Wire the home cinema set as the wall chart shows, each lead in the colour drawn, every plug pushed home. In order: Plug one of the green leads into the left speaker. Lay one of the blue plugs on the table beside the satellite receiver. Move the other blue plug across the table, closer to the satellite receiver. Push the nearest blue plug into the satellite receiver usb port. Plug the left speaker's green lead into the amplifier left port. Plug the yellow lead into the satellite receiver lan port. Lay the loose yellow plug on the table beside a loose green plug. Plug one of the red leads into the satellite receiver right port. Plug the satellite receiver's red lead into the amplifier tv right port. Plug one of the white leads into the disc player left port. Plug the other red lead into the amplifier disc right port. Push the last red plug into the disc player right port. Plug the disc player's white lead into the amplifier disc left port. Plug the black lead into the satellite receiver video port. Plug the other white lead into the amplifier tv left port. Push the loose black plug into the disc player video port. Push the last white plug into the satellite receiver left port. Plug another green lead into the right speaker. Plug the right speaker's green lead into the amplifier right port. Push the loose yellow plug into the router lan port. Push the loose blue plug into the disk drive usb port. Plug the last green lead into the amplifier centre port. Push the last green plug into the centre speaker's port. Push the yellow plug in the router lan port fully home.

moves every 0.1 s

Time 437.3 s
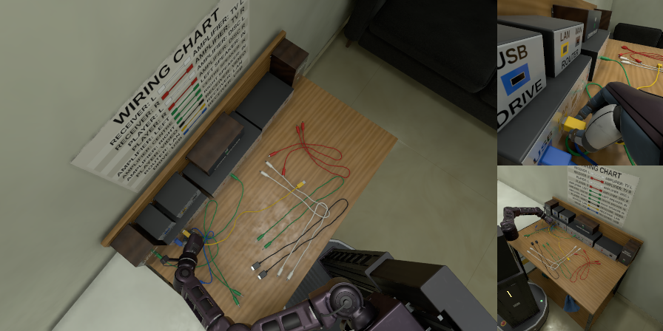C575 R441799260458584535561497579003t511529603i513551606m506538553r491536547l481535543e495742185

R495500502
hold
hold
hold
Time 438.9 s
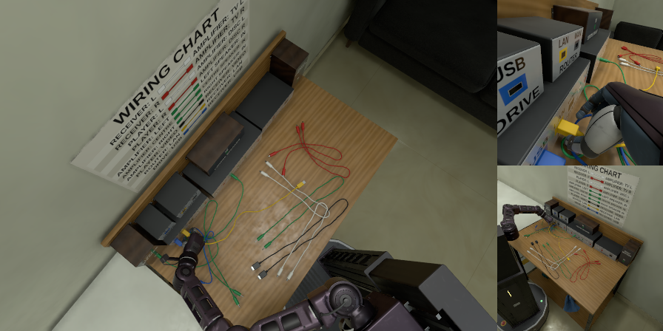C575 R443795259460586531561499580017t512519604i512560605m506537557r492535550l482534545e494737184

R512479491t501500501i500499500m499499506
R513478491r500500502l501499503
R509485494
R504494498m500501501l501499503
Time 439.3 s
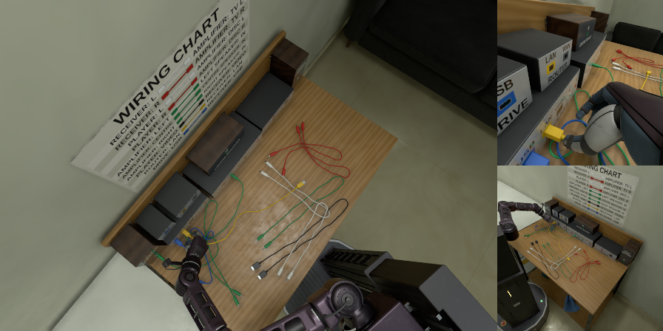C575 R447788256460586530561500580015t513520605i513559605m505536561r492535553l482533549e497729179

Rm500501501r500500502
Rl500500501
R502498499t500502500m500500501r500499502
R508495495t500509498i501492498m500500499r500499500
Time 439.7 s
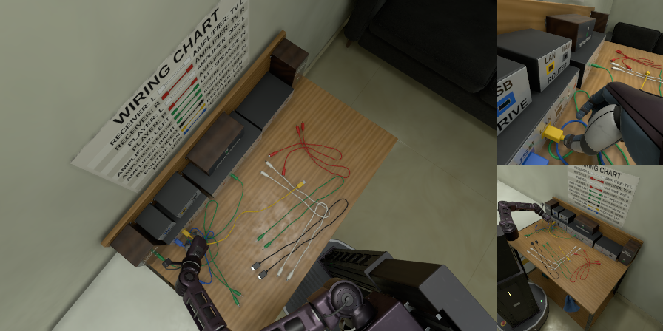C575 R447788256460586531561500579014t513521605i513559605m505537562r492534555l482533550e497729178

R514491490t500502500i500499500m500500501r500500501
R521486484t501510498i501491498m500500499r500500499l500500499
R526483481t500497501i500502501m500500501r500500501l500501500e516476479
R527482480e517470482
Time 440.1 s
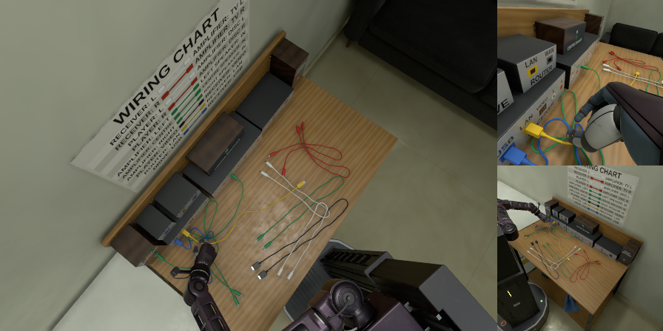C575 R456782249460586530561500580006t513526604i513554605m505536562r492534555l482533550e502722171

R525484482i499504501l500500501e516469487
R515490490500500499500e510482493
hold
R501500500
